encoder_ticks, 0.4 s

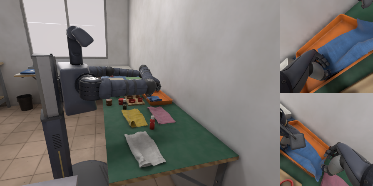R joints 85 6 -78 75 43 -87 74, 657 35 138, 7 3 -100, 99 -16 7, 26, tips 15 27 124, 21 67 125, 4 68 125, -13 67 122, -28 70 109. L joints 83 27 -88 54 85 -60 8, 706 193 23, -21 2 -98, -92 34 20, 11, tips 15 -34 124, 21 -60 126, 4 -61 125, -12 -61 122, -27 -63 109. Torso joints 601. Base. Camera -89 -931 522, 50 80 -33, 85 -52 3
3012,2122,1164,2898,2534,1061,2893,26,15,27,124,21,67,125,4,68,125,-13,67,122,-28,70,109,2989,2357,1046,2658,3015,1369,2136,11,15,-34,124,21,-60,126,4,-61,125,-12,-61,122,-27,-63,109,601,0,0,2048

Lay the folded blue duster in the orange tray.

3012,2121,1164,2897,2534,1061,2892,26,15,27,124,21,67,125,4,67,125,-13,68,122,-28,70,109,2986,2352,1047,2648,3016,1372,2130,12,15,-34,124,21,-60,126,4,-61,125,-13,-61,122,-27,-63,109,601,0,0,2048
